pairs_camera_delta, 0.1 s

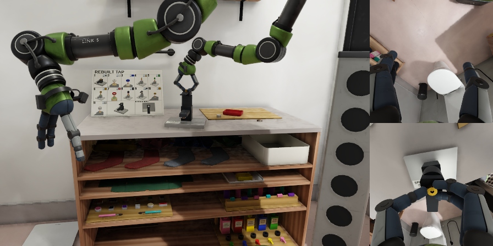R 9 -161 1348, -1 97 24, 98 6 -21, 10, tips 0 -15 129, 12 11 130, -12 12 130. L -295 61 628, -1 97 24, 81 15 -56, 126, tips 0 75 145, 12 -74 147, -12 -74 147. Base. Camera 344, 1 -97 -24

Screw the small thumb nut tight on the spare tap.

R: position x=+0 y=+1 z=+0 rotation rx=+0.3 ry=-25.6 rz=-6.5 grip=+7 thumb thumb_x=+0 thumb_y=-4 thumb_z=-1 index index_x=+0 index_y=+4 index_z=-1 middle middle_x=+0 middle_y=+4 middle_z=-1 | L: position x=+0 y=+0 z=+0 | base forward=+0 left=+0 turn_left=+0.0
